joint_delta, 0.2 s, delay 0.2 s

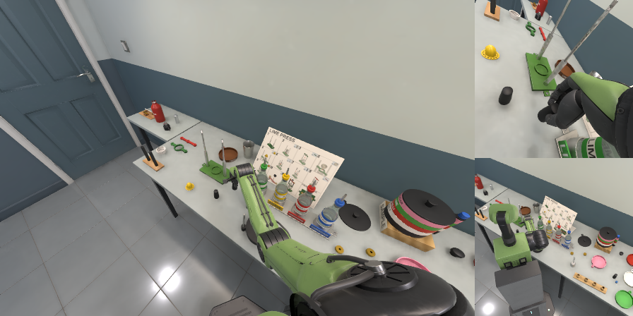R joints 26 1 75 -64 2, 635 -169 104, 0 0 -100, 100 -4 0, 18, tips 15 28 124, 24 61 125, 6 62 125, -10 40 63. Torso joints 883. Base. Camera 129 -25 783, 69 -22 -69, -30 -95 0

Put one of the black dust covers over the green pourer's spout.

R531530643320546485t501512497i499494498m499494498r500500495 B500500500
